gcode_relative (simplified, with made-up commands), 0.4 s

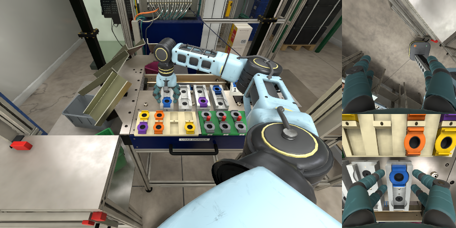R 496 -373 57, 0 0 -100, 66 75 0, 55, tips 19 -36 131, 19 35 131, -19 35 131, -19 -35 131. L 328 464 448, 0 0 -100, 0 -100 0, 112, tips 19 66 131, 19 -66 131, -19 -66 131, -19 66 131. Base. Head -42 48. Camera 112 -53 504, 50 -45 -75, -67 -74 0

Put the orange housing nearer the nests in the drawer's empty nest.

T1 G91 G1 X-3.4 Y8.6 Z13.0 A0.0 B0.0 C0.0 S63.7
T1 M100 (thumb) -1.0 -0.7 0.2
